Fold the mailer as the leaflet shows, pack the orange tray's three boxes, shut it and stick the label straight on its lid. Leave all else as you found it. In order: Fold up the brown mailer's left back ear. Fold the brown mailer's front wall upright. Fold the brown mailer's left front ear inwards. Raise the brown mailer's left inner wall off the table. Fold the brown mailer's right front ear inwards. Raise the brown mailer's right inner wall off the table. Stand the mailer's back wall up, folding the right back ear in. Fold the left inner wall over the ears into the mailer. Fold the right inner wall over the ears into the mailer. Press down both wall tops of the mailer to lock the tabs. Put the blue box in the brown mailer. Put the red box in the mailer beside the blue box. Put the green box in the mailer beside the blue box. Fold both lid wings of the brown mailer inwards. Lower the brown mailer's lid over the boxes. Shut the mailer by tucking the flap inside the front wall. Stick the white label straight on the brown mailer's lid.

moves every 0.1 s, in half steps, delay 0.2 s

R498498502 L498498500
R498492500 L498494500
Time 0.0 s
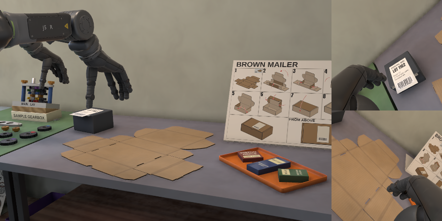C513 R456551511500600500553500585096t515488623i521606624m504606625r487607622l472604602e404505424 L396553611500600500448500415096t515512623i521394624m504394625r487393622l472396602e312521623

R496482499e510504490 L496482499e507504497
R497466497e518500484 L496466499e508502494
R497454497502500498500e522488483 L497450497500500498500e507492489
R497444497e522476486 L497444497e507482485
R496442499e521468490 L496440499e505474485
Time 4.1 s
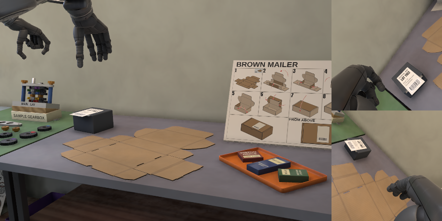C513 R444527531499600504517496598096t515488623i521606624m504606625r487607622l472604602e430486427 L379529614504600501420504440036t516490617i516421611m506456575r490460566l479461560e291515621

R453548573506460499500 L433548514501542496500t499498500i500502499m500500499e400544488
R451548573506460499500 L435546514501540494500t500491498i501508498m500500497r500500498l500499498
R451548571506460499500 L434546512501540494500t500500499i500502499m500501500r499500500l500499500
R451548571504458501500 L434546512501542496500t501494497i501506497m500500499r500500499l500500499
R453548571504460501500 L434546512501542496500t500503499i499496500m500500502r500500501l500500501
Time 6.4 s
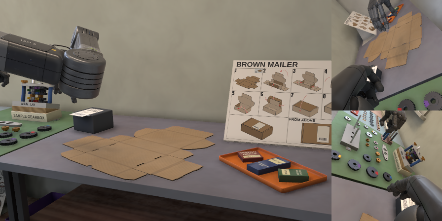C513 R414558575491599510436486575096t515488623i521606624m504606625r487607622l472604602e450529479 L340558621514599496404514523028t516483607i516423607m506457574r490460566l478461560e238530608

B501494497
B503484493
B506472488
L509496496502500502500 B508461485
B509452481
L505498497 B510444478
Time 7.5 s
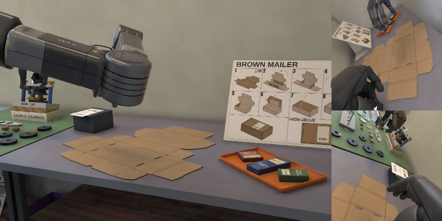C513 R457558549492599511445486582096t515488623i521606624m504606625r487607622l472604602e485529447 L388558603513599495407514534028t516483607i516423607m506457574r490460566l478461560e290530601

B509449479
B508456482
B506466486
B504477491
B502488495
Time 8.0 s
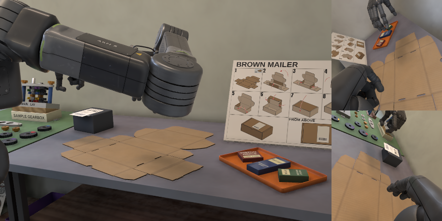C513 R484558529492599512451486586096t515488623i521606624m504606625r487607622l472604602e501529429 L419558587512599494409514540028t516483607i516423607m506457574r490460566l478461560e317530594

hold
hold
hold
hold
hold
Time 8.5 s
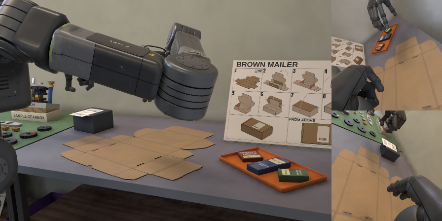C513 R490558524493599512452486587096t515488623i521606624m504606625r487607622l472604602e506529423 L425558584513599494410514542028t516483607i516423607m506457574r490460566l478461560e324530591

hold
hold
hold
R495502505 L501504504
R488526528498494498500 L524528522500504500500
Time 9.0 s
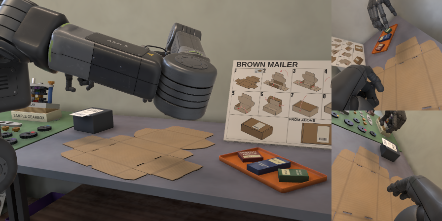C513 R490558524493599512452486587096t515488623i521606624m504606625r487607622l472604602e506529423 L426558584513599494410514542028t516483607i516423607m506457574r490460566l478461560e324530592

R477554556495486497500 L546554543500508502500
R469572575495482497500 L561572557500510502500
R468574579495482495500 L566576562500508502500
R466574576495484495500 L564578560502508500500
R467570574495484495500 L559574556502508500500
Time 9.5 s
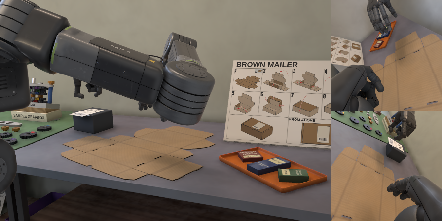C513 R486567532494599509446489583096t515488623i521606624m504606625r487607622l472604602e505535434 L433567591511599493412513545028t516483607i516423607m506457574r490460566l478461560e333535592

R465570574495482495500 L550578550502508500500
R467570573495482495500 L541586544502506500500
R472578561495486495500 L529596535502504500500
R480582545497490495500 L517594526
R486576524 L505564513
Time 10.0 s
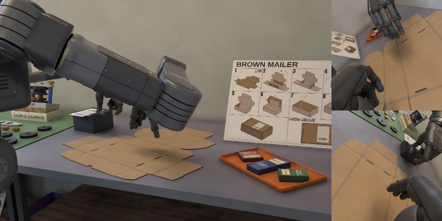C513 R478587553497600502433496574096t515488623i521606624m504606625r487607622l472604602e498545461 L448590605510599492415512552028t516483607i516423607m506457574r490460566l478461560e357543589

R494562507
R500546498
R498536498 L498496498
R498520500
hold
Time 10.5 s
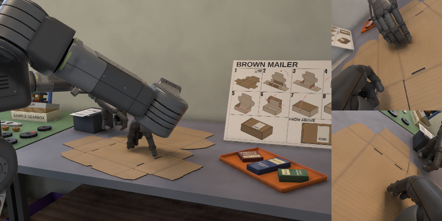C513 R476603558498600501430498572096t515488623i521606624m504606625r487607622l472604602e494549465 L449600608510599492415512552028t516483607i516423607m506457574r490460566l478461560e361546587

R501516496
Rt500502501m499502501
Rt500503501m499503501
hold
Rt499504501m498503501
Rm498503501 L502498500
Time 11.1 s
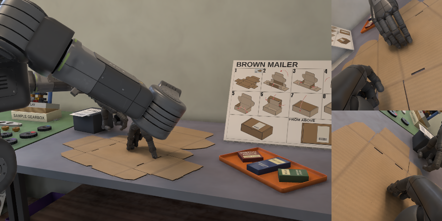C513 R476603558498600503430496572096t516486622i521606624m505605625r487607622l472604602e493550465 L449600608510599493415512552028t516483607i516423607m506457574r490460566l478461560e361546587

Rm498504501
Rt499504501
hold
Rm497504500
Rt499504501
Rt499505501
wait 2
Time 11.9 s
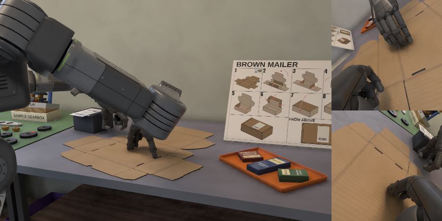C513 R476603558498600503430496572096t515486622i521606624m504607625r487607622l472604602e493550465 L449600608510599493415512552028t516483607i516423607m506457574r490460566l478461560e361546587

Rt499506502
Rm499501501
Rt499506501
Rt499507501m499500501
Rm500499501 L500502500
Rt498506501 L502520498503500505500
Rm500497501 L503538497506500508500
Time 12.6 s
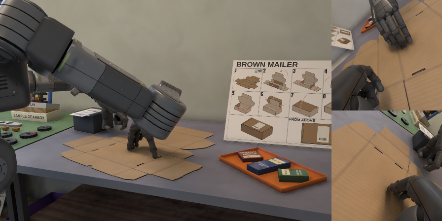C513 R476603558498600503430497572096t516487622i521606624m503609625r487607622l472604602e493550465 L449600608510599493415512552028t516483607i516423607m506457574r490460566l478461560e361546587

L503540497507500506500
Rm500496501 L500530498503500503500
Rm500495501 L505516497e506498499
Re502498502 L508504494
Rm500494502 L508500492
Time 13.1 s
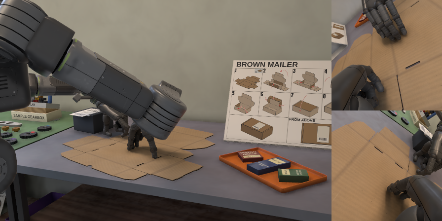C513 R476603558498600503430497572096t516489623i521606624m503610625r487607622l472604602e493550465 L449607607506600496415507552028t516483607i516423607m506457574r490460566l478461560e364547585

L508498492495500495500
Rm501493502 L505492495487500487500
L502484498477500476500
Rm501492502 L500478500472500471500
L500476498472500469500
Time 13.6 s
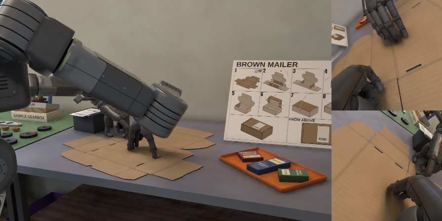C513 R476603558498600503430497572096t516488623i521606624m504609625r487607622l472604602e494549465 L451607606509599493415511552029t516484607i516423607m506457574r490460566l478461560e364547585

Rt497504500m500492502 L503472497474500471500t501498499
Rm500491502 L508468494475500474500
Rt497505501 L513462489478500479500
Rt497506501m500491502 L519458482485500484500t501497499
L527460473492500492500
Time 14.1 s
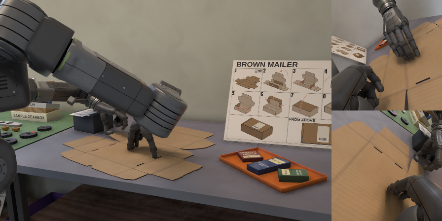C513 R476603558498600503431497572096t515488622i521606624m504608625r487607622l472604602e494549465 L451601606532591472422542546030t516485607i516423607m506457574r490460566l478461560e364550583

Rm501492503 L530468468
L529480470502500502500
L519496480505502505500
Rm501491502 L497510503510500510500
Rt498505501m501490502 L476524525513500513500
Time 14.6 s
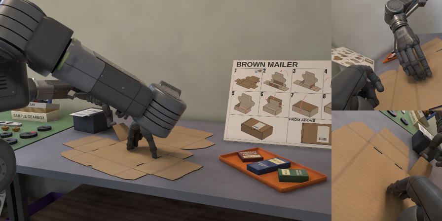C513 R476603558498600504431496572096t514488622i521606624m504607625r487607622l472604602e494549465 L456592601537587467424549543027t517482606i516423607m506457574r490460566l478461560e364551583

L463544537516500518500t499501500
Rt499505501m501489502 L463556535516500518500
L479552520515500516500
L500538502510500509500t500501500e506498499
L518518484503500503500
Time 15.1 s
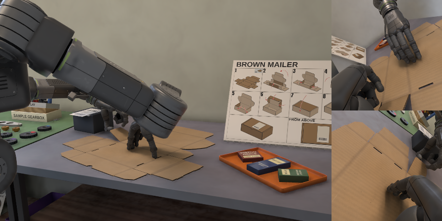C513 R476603558498600504431496572096t515488622i521606624m504608625r487607622l472604602e494549465 L451600606526594476420535548027t516482606i516423607m506457574r490460566l478461560e363549584

L524500477497500495500
Rm500489501 L523474479487500487500
L520456484480500479500
Rm501488501 L520446484480500479500
Rm501488502 L521448480484500482500
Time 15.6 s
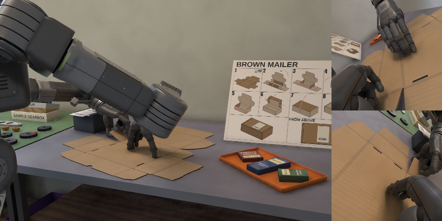C513 R476603558498600504431496572096t515488622i521606624m504607625r487607622l472604602e494549465 L454604604526594477419534548028t516483606i516423607m506457574r490460566l478461560e365550583

L527452473490500490500
L534462469497500497500
L550476462508500510500
L562490461518500519500
L566508462525500526500
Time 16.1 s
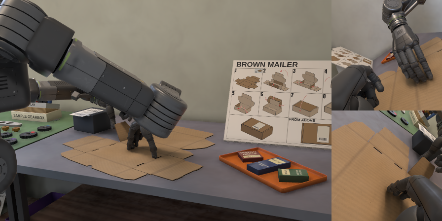C513 R476603558498600503431496572096t515488622i521606624m504607625r487607622l472604602e494549465 L461592597536587467424548544028t516483607i516423607m506457574r490460566l478461560e367551582

L563524467528500529500e558470499
Rm501488503 L551534473530500529500e558468497
Rm501487503 L537534482530500529500t500501500
L523528487526500529500
L514520493525500524500
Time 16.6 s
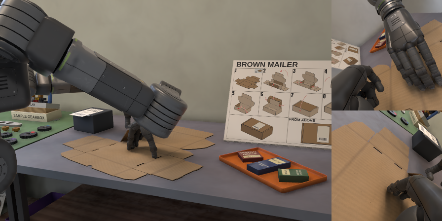C513 R476603558498600503431496572096t515488622i521606624m504607625r487607622l472604602e494549465 L474595590518597485417523551028t516483606i516423607m506457574r490460566l478461560e377546582

L505510497517500516500
L498496502
L486458507495500495500
Rm500486502 L471420512487498485500
L445416508487490485500t499500500
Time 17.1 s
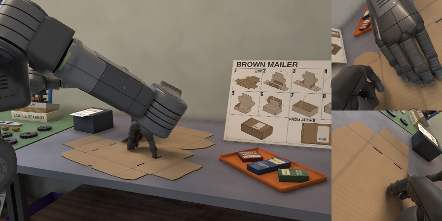C513 R476603558498600504431496572096t515488622i521606624m504607625r487607622l472604602e494549465 L476600589500600501415499553029t516484607i516423607m506457574r490460566l478461560e385541581

L423440497490482490500
L405468485495472495500t500499500
L397484475498466500500e361502524
Rm501486501 L403498459500464502500t501500500
L418504446500464502500
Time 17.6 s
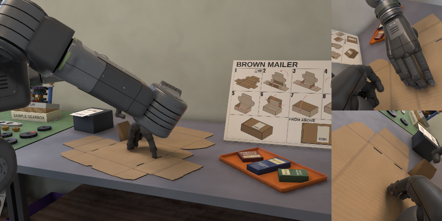C513 R476603558498600504430496572096t515488622i521606624m504607625r487607622l472604602e494549465 L463585590510599495410511542029t515483607i516423607m506457574r490460566l478461560e363542589

L436510430500462502500
L453516420500462502500
L465520412500462502500
Rm500490502 L471522409500460502500
L480522409500460502500
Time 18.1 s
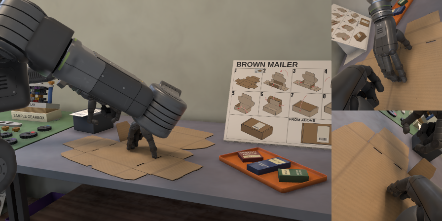C513 R476603558498600504431496572096t515488622i521606624m504604625r487607622l472604602e494549465 L443587574510600499401510509028t516483607i516423607m506457574r490460566l478461560e337545587

L488522409500458502500
Rm501491503 L500526410500458502500
Rm501492503 L510526410500458502500
L521528408500460502500
Rm501493502 L529530408500460502500
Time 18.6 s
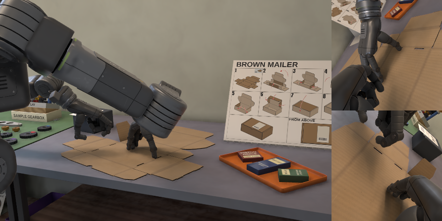C513 R476603558498600504430496572096t515488622i521606624m504604625r487607622l472604602e494549465 L439592554508600502403509479028t516483607i516423607m506457574r490460566l478461560e339559578

L539532410500460502500
Rt500505501m501493501 L544530414500462502500
Rm500494501 L533518444502476500500
L516508477
Rt500504501
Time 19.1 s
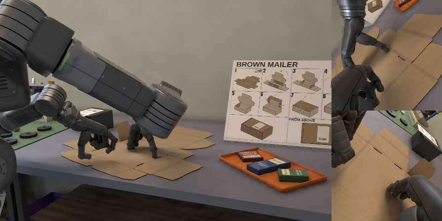C513 R476603558498600504431495572096t515489622i521606624m504605626r487607622l472604602e494549465 L446600532506600503415507447028t516483607i516423607m506457574r490460566l478461560e356576555

Rm501494501
hold
hold
Rm501495501
Rm501496502 L500502502
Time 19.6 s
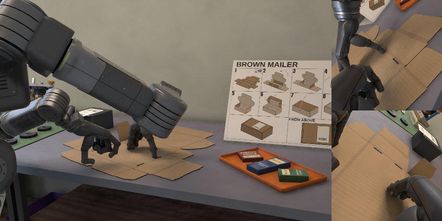C513 R476603558498600504431496572096t515489622i521606624m504605625r487607622l472604602e494549465 L448601529506600505418508444028t516483607i516423607m506457574r490460566l478461560e359577551

hold
hold
hold
Rm500496501
hold
Rt501504501m500497501
hold
hold
hold
Rm500497501
hold
Rm500498501
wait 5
Rm500499502
hold
hold
Rt501503501m500499501
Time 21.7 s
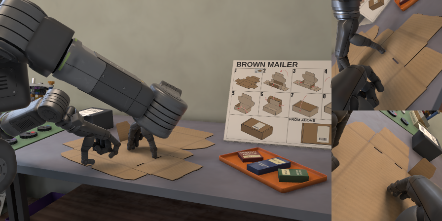C513 R476603558498600504430496572096t515490622i521606624m504606625r487607622l472604602e494549465 L448601529506600505418508444028t516483607i516423607m506457574r490460566l478461560e359577551

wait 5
Rm501500500
hold
hold
Rm500500501
hold
hold
hold
Rm500501501
hold
Rt501502500 L499502504
Rm500501500 L499516504
R497518497t501503501 L499534506e489498504
L499538504
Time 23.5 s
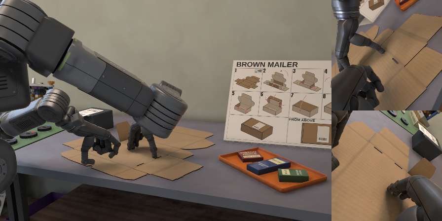C513 R476603558498600504430496572096t515490623i521606624m504606625r487607622l472604602e494549465 L448601529506600505418508444028t516483607i516423607m506457574r490460566l478461560e359577551

R497520497 L501528504498500500500
L505516505
R497520495m499501501 L508506510
Rt501503501 L509504512502500498500
R497520495 L509500514503500497500
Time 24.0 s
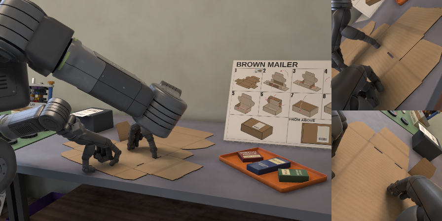C513 R476603558498600503430496572096t515489623i521606624m504606625r487607622l472604602e494549465 L448607529506600504418507444028t516483607i516423607m506457574r490460566l478461560e357577551

Rm500502501 L506494512509500486500
R497520495t502503500 L503488507518500475500
Rm501502501 L499480504524500466500t499499500
L501476504524500465500e469502501
Rt503502501 L503470507522500466500t498498499
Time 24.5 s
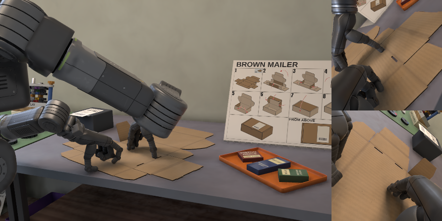C513 R476603558498600504430496572096t515490623i521606624m503606625r487607622l472604602e494549465 L450606531514599510418517445030t517484607i516423607m506457574r490460566l478461560e355577551

L506464510520500468500t498497498
Rt503502501 L511456517516500475500t498496498
L517452522513500480500t498495497
Rt505502501 L521456523t500499499
Rm501501501 L523462524t501501500
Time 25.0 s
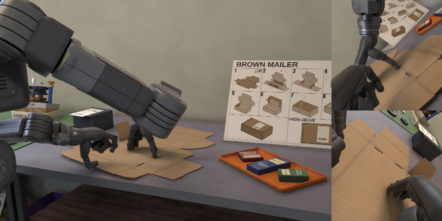C513 R476603558499600504431496572096t514490622i521606624m503607625r487607622l472604602e494549465 L451599532539588526427547450028t516483607i516423607m506457574r490460566l478461560e349578551

L521474523498500502500t501502501e525492518
L515486516497500505500
Rt505502501m501500501 L495508497491500512500
L472526477488500518500
L450540478488500518500
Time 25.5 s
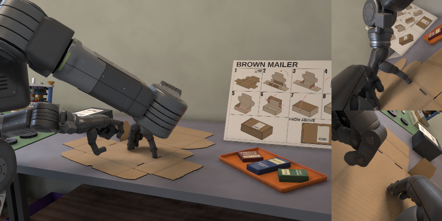C513 R476603558498600504430496572096t515490623i521606624m504607625r487607622l472604602e494549465 L456591537540587527428549451028t516483607i516423607m506457574r490460566l478461560e353576555

L435544496491500514500
Rt505502500 L428542520493500513500e433486524
L430534535494500509500e428476535
L434528548494500507500e427468541
Rt507501501 L437524553495500505500e428464539
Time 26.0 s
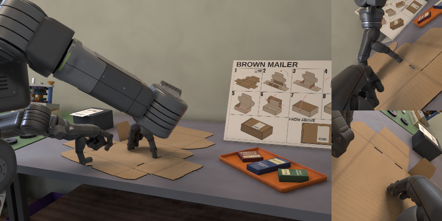C513 R476603558499600504430496572096t515490623i521606624m504607625r487607622l472604602e494549465 L444600535530593520423536448028t516483607i516423607m506457574r490460566l478461560e344576555

Rt506502501 L456514539e451472528
L479506520500500502500
hold
Rt505502501
hold
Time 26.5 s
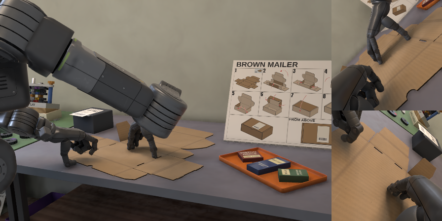C513 R476603558499600504430496572096t515489623i521606624m504606626r487607622l472604602e494549465 L431605544526595517421532447028t516483607i516423607m506457574r490460566l478461560e330570562

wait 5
Rm501500500
Rm501500500
Rm501500500
Rm500500501
Rm500500501
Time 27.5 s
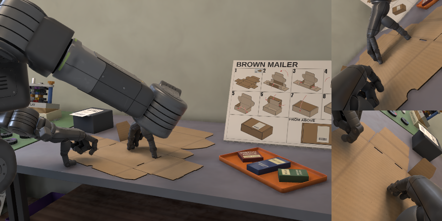C513 R476603558499600504430496572096t515489623i521606624m504606625r487607622l472604602e494549465 L431605544526595518421531447028t516483607i516423607m506457574r490460566l478461560e330570562

hold
Rt506502500
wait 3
Rt507502500
Rt506502501
Rt506501500
hold
Rt505502500
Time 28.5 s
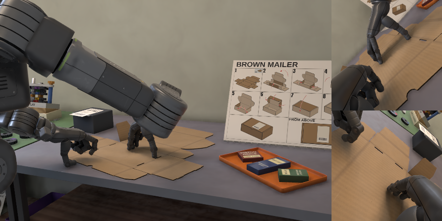C513 R476603558499600504430496571096t515489622i521606624m504607625r487607622l472604602e494549465 L432605544526595518421531447028t516483607i516423607m506457574r490460566l478461560e330570562

hold
hold
Rt504502501
Rm501499502
hold
Rm501499502
hold
hold
Rt504502500
Rm500499501
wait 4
Rm501498500
hold
hold
Rm501497501
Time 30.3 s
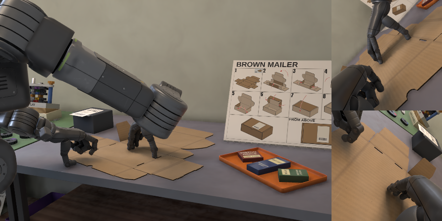C513 R476603558498600504430496572096t515490622i521606624m504607625r487607622l472604602e494550465 L432605544526595518421531447028t516483607i516423607m506457574r490460566l478461560e330570562

hold
hold
hold
Rm501497502
hold
hold
Rm501496502
hold
hold
hold
Rm500496502
hold
hold
hold
hold
hold
hold
hold
hold
Rm501496501
hold
hold
Rm501495502
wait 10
L537500473491498512500
L572500447484498523500
